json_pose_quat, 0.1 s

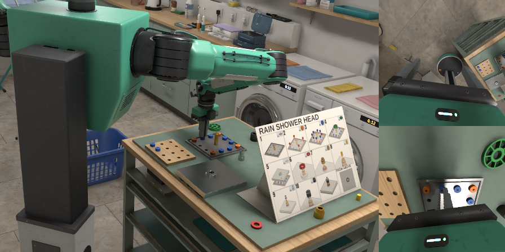R 598 -250 49, -1 0 -100, 85 -52 0, 9. L 610 294 405, 0 0 -100, 0 -100 0, 110. Base. Camera -1070 -595 837, 89 22 -41, 27 -96 7
{"right": {"position": [0.598, -0.250, 0.049], "rotation": [0.001, -0.872, -0.489, 0.002], "gripper": 0.009}, "left": {"position": [0.610, 0.294, 0.405], "rotation": [0.000, 1.000, 0.001, -0.001], "gripper": 0.110}, "base": [0.000, 0.000, 0.000]}

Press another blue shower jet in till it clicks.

{"right": {"position": [0.598, -0.250, 0.046]}, "left": {"position": [0.610, 0.294, 0.406]}}
